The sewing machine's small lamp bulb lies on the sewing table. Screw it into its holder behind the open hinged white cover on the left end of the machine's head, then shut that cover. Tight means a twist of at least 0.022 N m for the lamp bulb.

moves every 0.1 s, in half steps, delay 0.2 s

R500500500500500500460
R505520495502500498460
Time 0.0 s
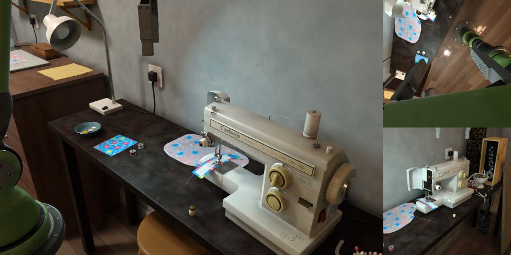C528 R478542411500600500500500400104

R516552487505500495460
R525582479509500492460
R530600476510500490460
R530606476510500488463
R528608475510500488500
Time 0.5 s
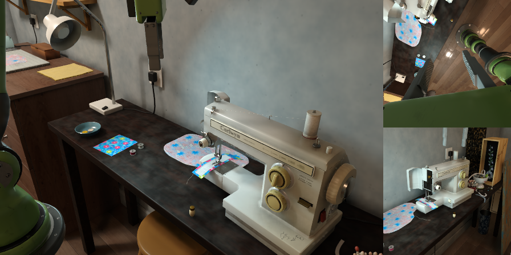C528 R482554408504600505500505400060

R526608475510498488500
R525610478510498486500
R523608480509496484500
R523612480507496485500
R521610480507494485500
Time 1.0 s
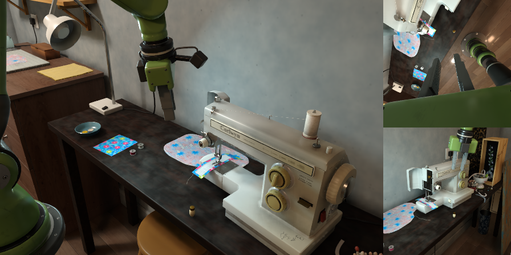C528 R489583402514598513502513401030

R517612483507494485500
R516610485507494485500
R514612487507492485500
R510604490507492485500
R507592493506492485500
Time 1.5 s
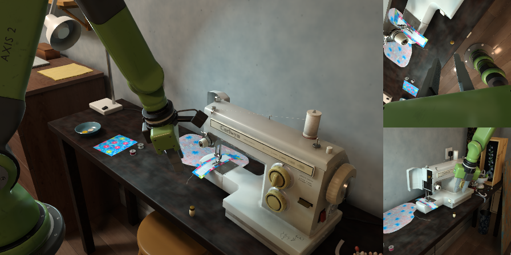C528 R493612397526595520509519402030

R505566495502494489500
R504532499
hold
hold
R500500502
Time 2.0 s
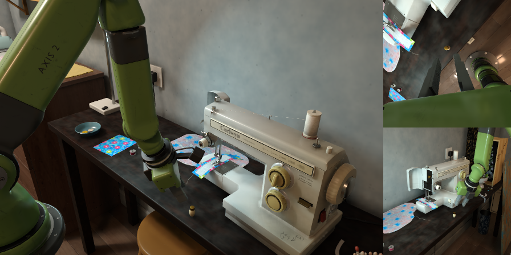C528 R495628396532591524515521403030

R501512504497504494500
R501524508494508487500
R502538510489512482500
R502546510484516478500
R502550510482518477500
R502548510481518475500
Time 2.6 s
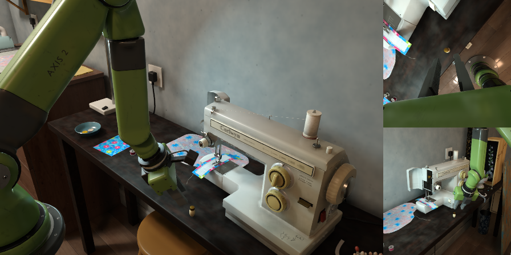C528 R495634397542589517510514402030

R501540508486514478500
R499530506489512484500
R498516502494508491500
hold
hold
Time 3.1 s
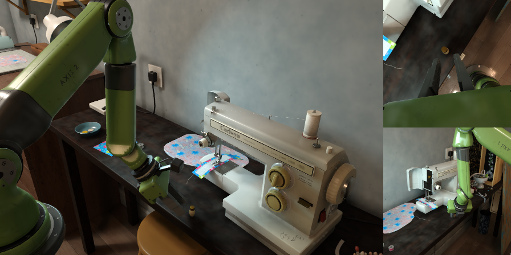C528 R495644400558581500499500400030

hold
R508506501500500500493
R516514499
R520520501
R520518499
R516514499
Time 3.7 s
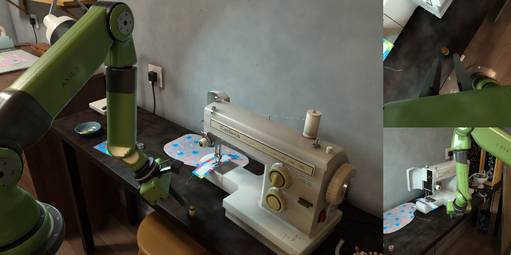C528 R497646400559581499498500400023

R512508500
hold
hold
hold
R500500500500500500489
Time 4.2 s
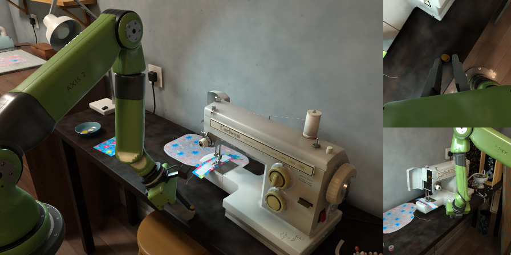C528 R500649400559581499498500400023

hold
hold
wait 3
R500492500
R498478500
R497462505500504502500
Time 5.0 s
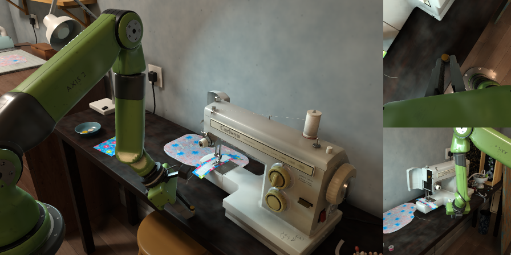C528 R500649400559581499498500400014

R493448509501512506500
R492440514502520510500
R487438520502528514500
R484440525503532518500
R481442530503532518500
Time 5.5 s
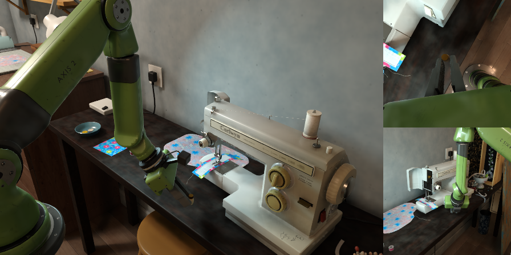C528 R499639401556583495490500400014

R483442531503528516500
R486434539502524512500
R490424546502518510500
R493416556501510506500
R498418557501504504500
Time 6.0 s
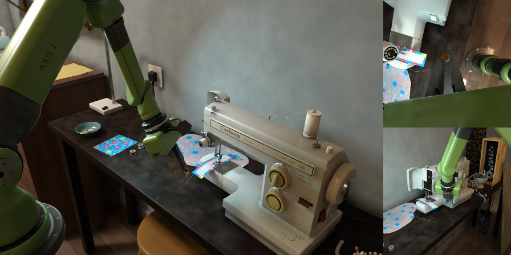C528 R495623409542590485465501406014

R501428553
R501448538
R501474518
R501492506
hold
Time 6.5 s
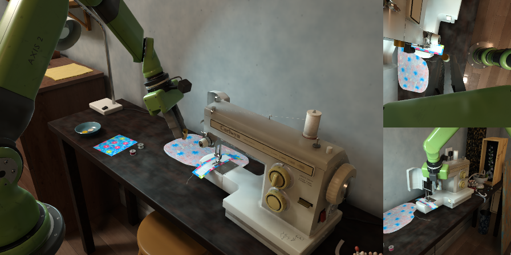C528 R495604422538591484461500408014

hold
R505512505500490498500
R510522512499480494500
R514534520499472492500
R517538526498466490500
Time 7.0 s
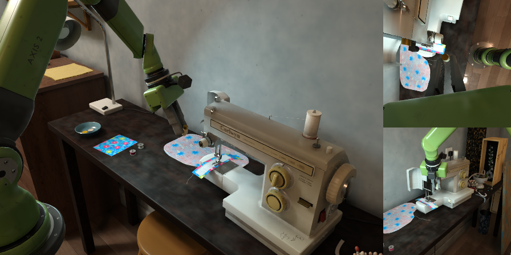C528 R495603423539591485463500407014

R519542529498464490500
R519540529498464490500
R521534527499474492500
R527522526501488492500
R535510524500502490500
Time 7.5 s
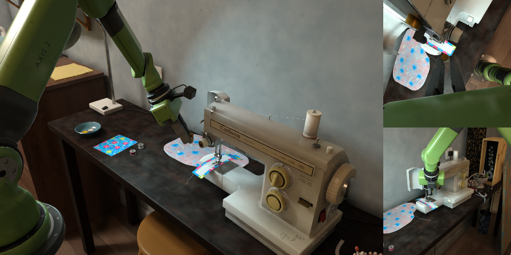C528 R499613430549587496491500400014

R538502518500512488500
R535498514498514488500
R530496511498512488500
R523496506501506492500
R517498503501502494500
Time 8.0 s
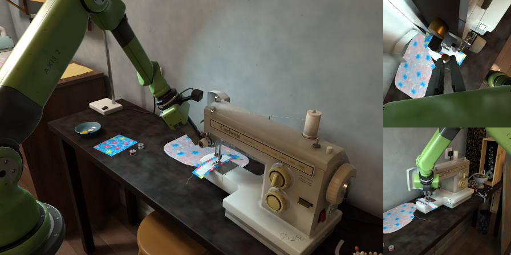C528 R508616435556582494490500400014

hold
R502500502
hold
hold
R500498500
R500494500
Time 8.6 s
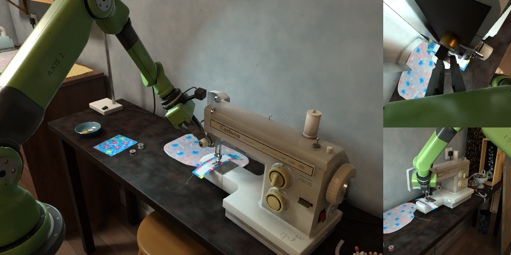C528 R511615436560580493487500401014

R500492500
R500490500
R500490500
R500492500
R500494500
R500494500500502500500
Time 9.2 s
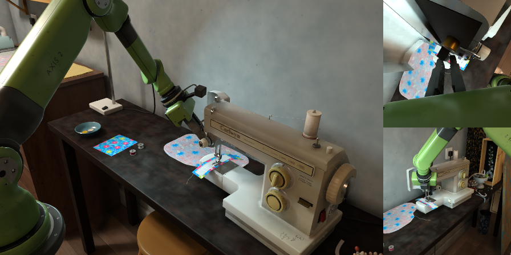C528 R511613436560580493487500401014

R502496500500514500500
R502496498500528500500
R502496498500536500500
R502496498500538498500
R504496497500538498500
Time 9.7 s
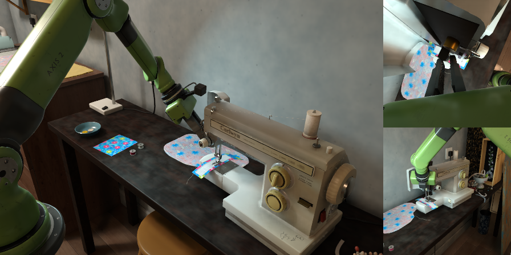C528 R511613436558580487478500402014

R502496498500536498500
R502496498500536498500
R500498498500534498500
R500500500500522500500
R500502500500508500500
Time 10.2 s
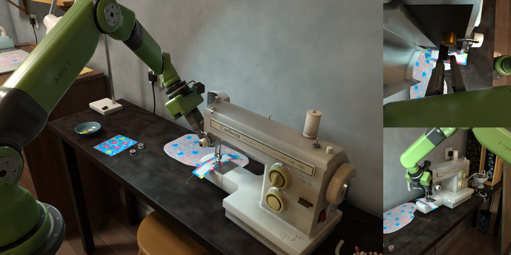C528 R511613436551580469448500415014

R502504500
hold
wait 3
R500502500500500500504
R500500500500498500500
R500500500500490500500
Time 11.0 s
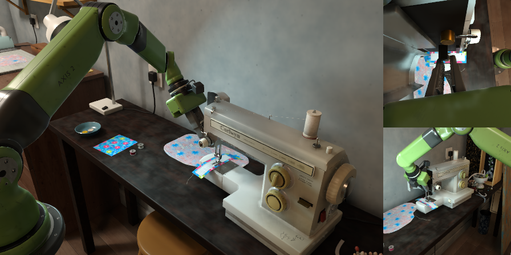C528 R511613436548580464439500420014

R500500500500482502500
R498502500502476502500
R498502500502476502500
R496504499
R495504497
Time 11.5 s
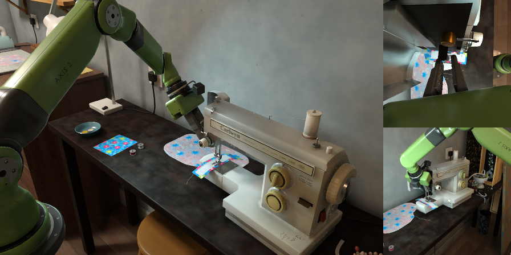C528 R511613435551581471450500413018

R499502496
R501502494
R505502493
R507502493
R508502499
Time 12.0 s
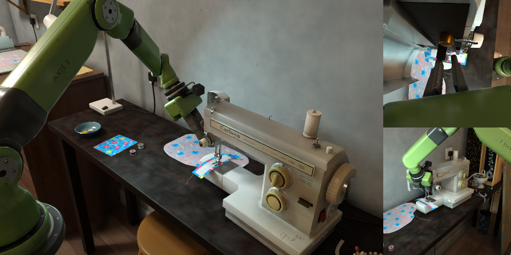C528 R511613435553581473454501411019

R507502507
R504502510500500500500
R497500507
R493500505
hold
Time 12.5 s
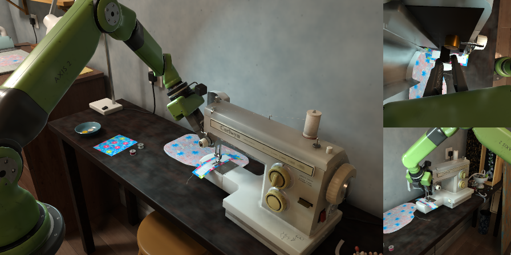C528 R512613436552581473454500411019

R494500499
R493502493
R496500490
R503500493
R507500493
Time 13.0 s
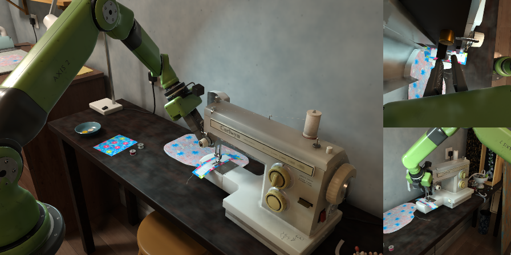C528 R510614436553581473454500411019

R507500493
R508500499
R507500507
R502500510
R495500507
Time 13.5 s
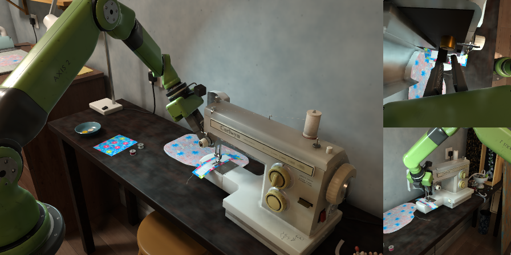C528 R512614435553581473454500411018

R493500505
R495500505
R494500499
R494500491
hold
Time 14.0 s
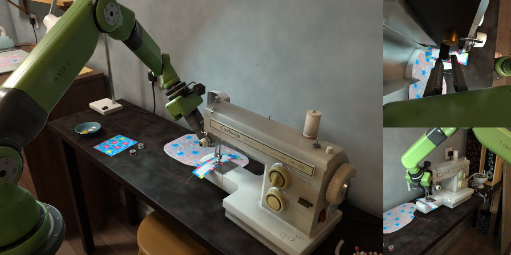C528 R511613436552581473454500411018

R503500493
R505500493
R507500493
R508500499
R507500507
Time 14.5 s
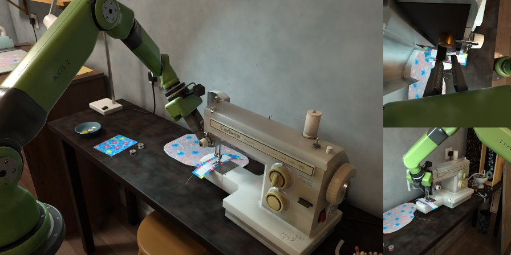C528 R511613435553581474454501411019

R504500510
R497500507
R495500505
R493500505
R494500499
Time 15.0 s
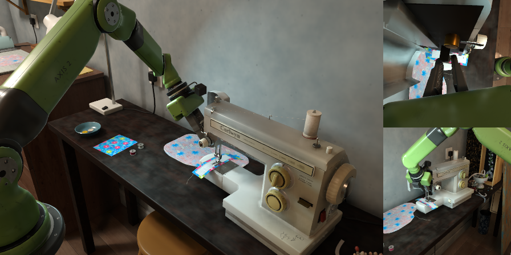C528 R512613436552581473454500411019

R493500493
R496500490
R501500494
R505500493
R507500493
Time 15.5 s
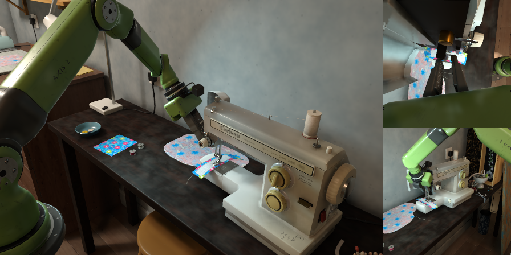C528 R511613435553581474454501411019

R508500499
R507500507
R504500510
R497500507
R495500505
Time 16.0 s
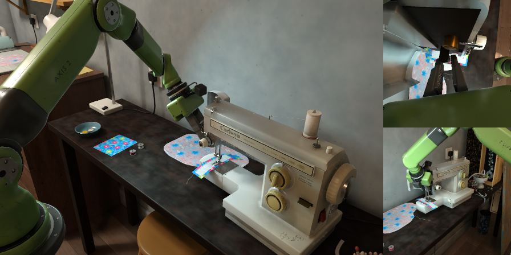C528 R512613436552581473454500411019

R493500505
R494502499
R493502493
R496500490
R501498494
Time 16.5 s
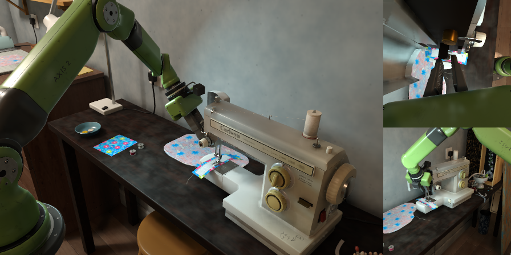C528 R511614436552581473454500411018

R505498493
R507498493
R510498498
R507500507
R502500510
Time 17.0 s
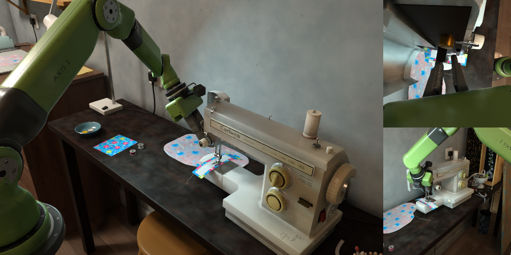C528 R511614435553581474454501411019

R497500507
R497500505
hold
hold
hold
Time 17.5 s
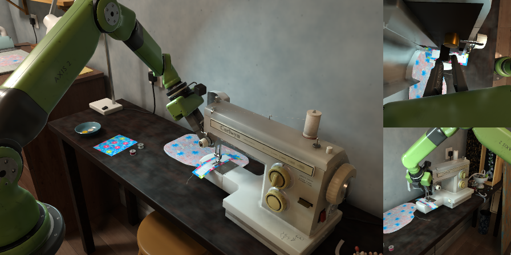C528 R512613436552581473454500411019

hold
hold
R499500504
R497500505
R494500499
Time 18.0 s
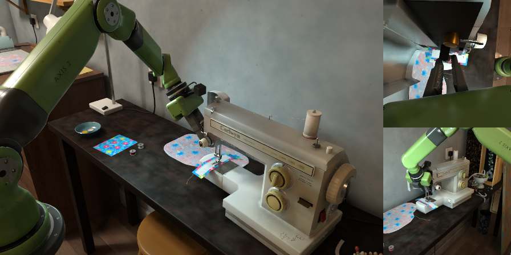C528 R512613436552581473454500411019

R493500493
R496500490
R501500494
R505500493
R507500493
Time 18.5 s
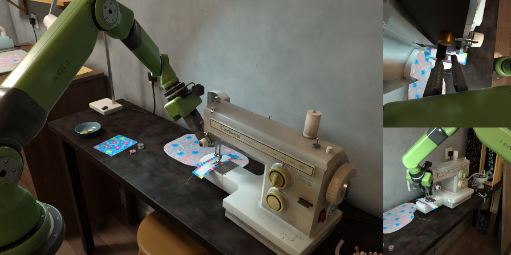C528 R511613435553581474454501411019

R508500499
R507500507
R504500510
R497500507
R495500505
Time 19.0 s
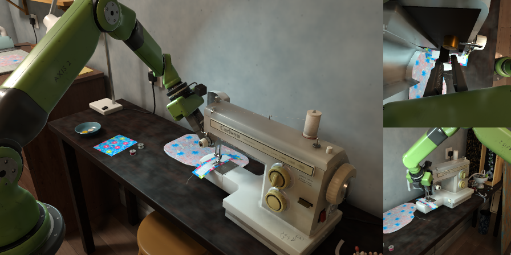C528 R512613436552581473454500411019

R493500505
R494500499
R493500493
R496500490
R501500494
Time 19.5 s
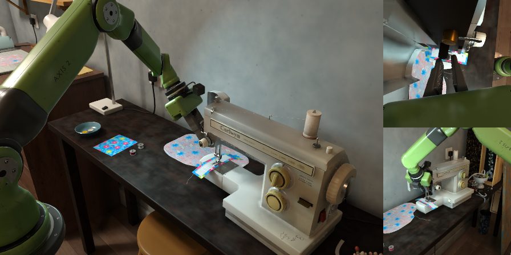C528 R511613436552581473454500411018

R505500493
R507500493
R508500499
R507500507
R504500510
